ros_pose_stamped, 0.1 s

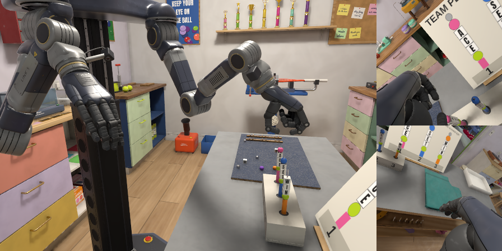R 355 -241 249, 0 0 -100, 100 0 0, 96, tips 15 -12 123, 21 106 124, 4 106 125, -13 107 122, -28 104 102. L 610 142 202, 1 0 -100, -91 -42 0, 12, tips 18 -27 107, 17 -66 108, 7 -43 74, -10 -40 66, -21 -39 59. Base. Camera 826 -493 412, -64 72 -28, 75 66 -2
right_pose: {position: {x: 0.3551, y: -0.2406, z: 0.2494}, orientation: {x: -0.708, y: -0.706, z: 0.000, w: 0.002}}
right_gripper: {position: 0.0960}
right_thumb: {thumb_x: 0.0149, thumb_y: -0.0120, thumb_z: 0.1231}
right_index: {index_x: 0.0211, index_y: 0.1056, index_z: 0.1242}
right_middle: {middle_x: 0.0039, middle_y: 0.1063, middle_z: 0.1253}
right_ring: {ring_x: -0.0125, ring_y: 0.1067, ring_z: 0.1216}
right_little: {little_x: -0.0282, little_y: 0.1043, little_z: 0.1022}
left_pose: {position: {x: 0.6104, y: 0.1417, z: 0.2019}, orientation: {x: 0.844, y: -0.537, z: 0.004, w: 0.000}}
left_gripper: {position: 0.0124}
left_thumb: {thumb_x: 0.0176, thumb_y: -0.0274, thumb_z: 0.1067}
left_index: {index_x: 0.0173, index_y: -0.0665, index_z: 0.1078}
left_middle: {middle_x: 0.0065, middle_y: -0.0431, middle_z: 0.0737}
left_ring: {ring_x: -0.0099, ring_y: -0.0402, ring_z: 0.0662}
left_little: {little_x: -0.0213, little_y: -0.0392, little_z: 0.0593}
base: {forward: 0.0000, left: 0.0000, turn_left: 0.000}

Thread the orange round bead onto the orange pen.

right_pose: {position: {x: 0.3548, y: -0.2398, z: 0.2497}, orientation: {x: -0.708, y: -0.706, z: 0.000, w: 0.002}}
left_pose: {position: {x: 0.5889, y: 0.1880, z: 0.1964}, orientation: {x: 0.834, y: -0.551, z: -0.001, w: 0.001}}
left_gripper: {position: 0.0129}
left_thumb: {thumb_x: 0.0176, thumb_y: -0.0275, thumb_z: 0.1067}
left_index: {index_x: 0.0173, index_y: -0.0662, index_z: 0.1071}
left_middle: {middle_x: 0.0066, middle_y: -0.0432, middle_z: 0.0737}
left_ring: {ring_x: -0.0099, ring_y: -0.0403, ring_z: 0.0662}
left_little: {little_x: -0.0210, little_y: -0.0391, little_z: 0.0593}
